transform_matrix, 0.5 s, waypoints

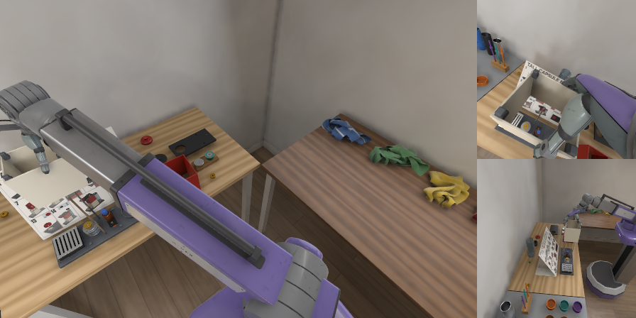R 670 350 424, -12 25 -96, 99 9 -9, 93, tips 15 -22 117, 21 109 115, 5 107 121, -12 114 114, -29 113 89. Base. Camera 22 130 894, 55 -36 -75, -55 -84 0
matrix: -0.066 0.991 -0.115 0.670 0.962 0.094 0.255 0.350 0.263 -0.094 -0.960 0.424; gripper: 0.093; thumb: 0.015 -0.022 0.117; index: 0.021 0.109 0.115; middle: 0.005 0.107 0.121; ring: -0.012 0.114 0.114; little: -0.029 0.113 0.089
base: 0.000 0.000 0.000

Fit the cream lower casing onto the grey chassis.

matrix: -0.066 0.991 -0.115 0.670 0.962 0.094 0.255 0.350 0.264 -0.094 -0.960 0.364; thumb: 0.008 0.002 0.123; index: 0.022 0.095 0.119; middle: 0.005 0.092 0.123; ring: -0.012 0.110 0.116; little: -0.028 0.109 0.093
